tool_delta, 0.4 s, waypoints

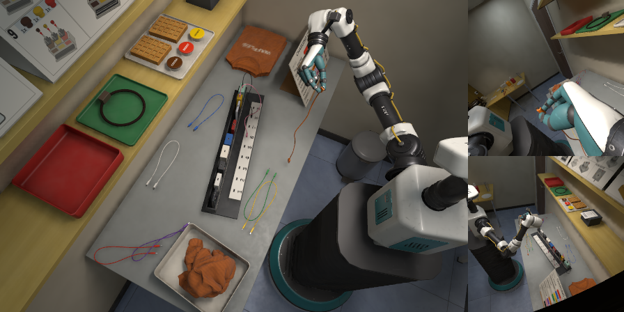R 293 752 630, 42 43 -80, -89 3 -46, 0, tips 16 39 124, 16 57 126, 7 45 66, -10 42 58, -21 41 53. Base. Camera 1352, 2 89 45, 100 -2 0

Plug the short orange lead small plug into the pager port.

R482501509502499500500t500506498i501495498m500500499r500500500l500500500 B500500500
